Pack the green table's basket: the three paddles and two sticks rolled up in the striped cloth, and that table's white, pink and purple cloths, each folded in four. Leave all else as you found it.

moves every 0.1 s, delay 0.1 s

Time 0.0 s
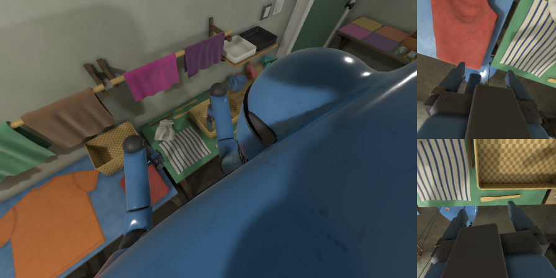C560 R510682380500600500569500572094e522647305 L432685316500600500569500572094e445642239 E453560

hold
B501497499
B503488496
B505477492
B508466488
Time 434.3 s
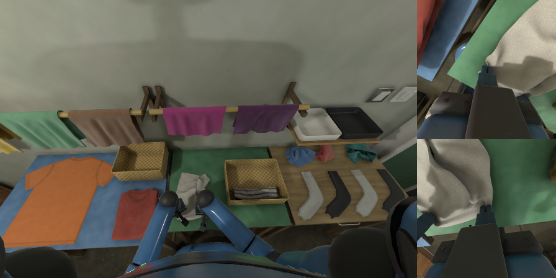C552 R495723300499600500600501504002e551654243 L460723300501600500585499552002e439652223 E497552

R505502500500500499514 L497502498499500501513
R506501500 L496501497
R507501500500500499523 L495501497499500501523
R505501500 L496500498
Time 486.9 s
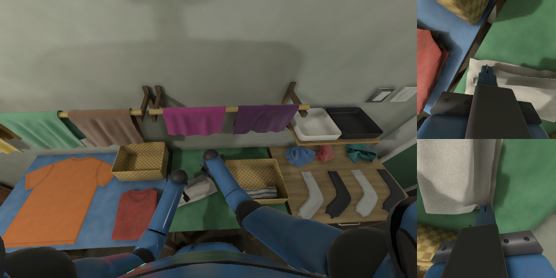C552 R497722357492599510433487573002e534644280 L453718334475595520590515541002e445653246 E497552

L500494499509498510500
L500494499508497510500
L499495499506497509500
L499496499505498507500
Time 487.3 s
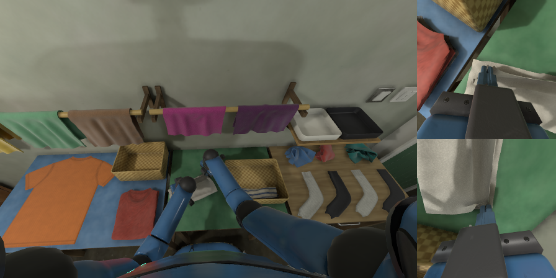C552 R497722357492599510433487573002e534644280 L454715333460586531585523547002e445654243 E497552

L500497500504498505500
L500498500502499503500
hold
hold
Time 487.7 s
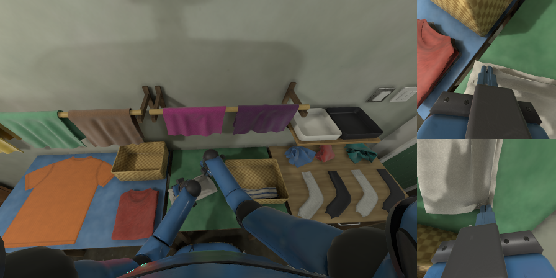C552 R497722357492599510433487573002e534644280 L454713333453580536582526551002e445654243 E497552

L497502503501500501500
L494503506
L493504507501499501500
L494505506501499501500
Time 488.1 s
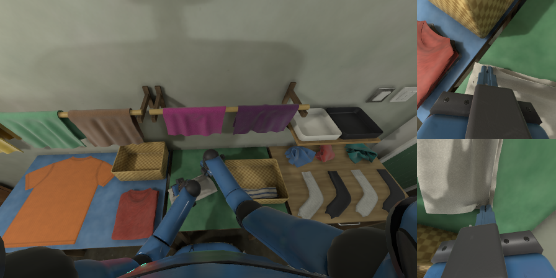C552 R497722357492599510433487573002e534644280 L453714334452580536582526551002e445654243 E497552

L498506503
L501507499
L503508497
L503508496
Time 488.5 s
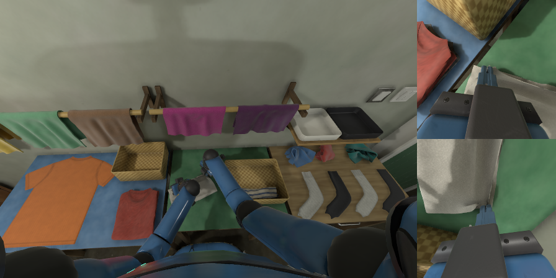C552 R497722357492599510433487573002e534644280 L451717336451579537581526552002e446654244 E497552

L503507496
L502506497
L501503499500500500500
hold
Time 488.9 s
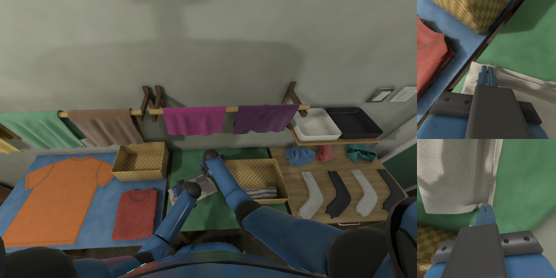C552 R497722357492599510433487573002e534644280 L453720335451579537581526552002e446654244 E497552

L500500500
hold
R501501500500500500510 L500500500500500500510
R501501500500500500506 L499500500500500500506
R501501501500500499511 L499500500500500500511
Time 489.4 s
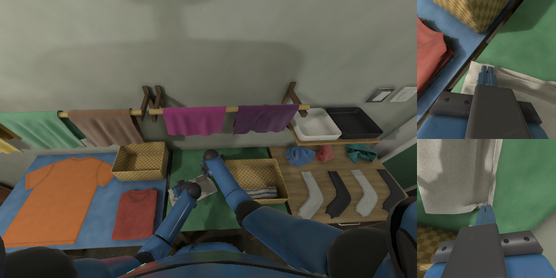C552 R497722357492599510433487573002e534644280 L453720335451579537582526552002e446654244 E497552

L499500500
R501501501500500500516 L499499501501500500509
R501500502 L498499501
R501500502500501500508 L498499501500501500505
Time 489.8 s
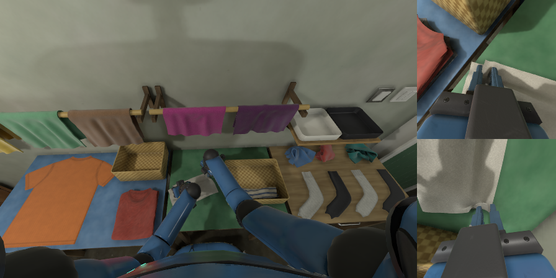C552 R498722357492599510433487573021e534644280 L452720335451579538582525552021e446654244 E497552

R500500502
R500499502 L499498500500500500503
R500497503 L499496501500500499500
R500496504500500499504 L499494501
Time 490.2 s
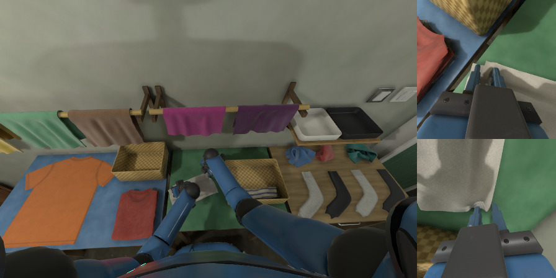C552 R498722358492599510434487574026e534643282 L452720335452579538582525551029e446654243 E497552

R499494504 L500492501499501498500
R499491503 L500490501498502497500
R500490501500501501500 L500489500498502496500
R500490498500503501504 L499489499497502495500
